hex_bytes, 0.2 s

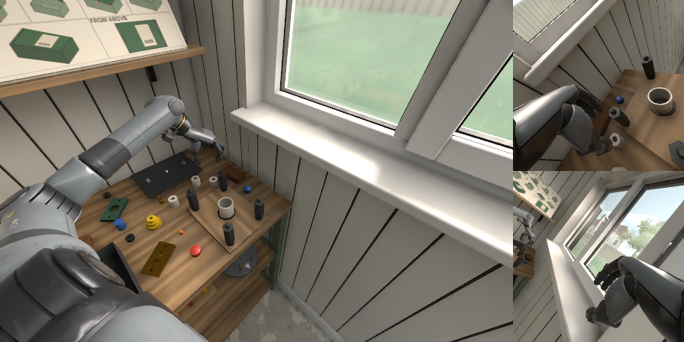R 538 173 -33, -10 82 56, -13 -57 81, 44, tips 16 16 123, 26 76 124, 6 77 125, -13 40 66. L -170 465 577, -1 100 -1, -94 -1 -34, 50, tips 17 -13 124, 27 -79 125, 6 -80 125, -13 -40 67. Base. Head 30 42. Camera 618, 0 67 74, 100 0 0

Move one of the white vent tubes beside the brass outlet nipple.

8008008008008008008A68008008008008008008008008008008008007777A59B781A82B6A6792800800800800800800800800800800800800800800800800800
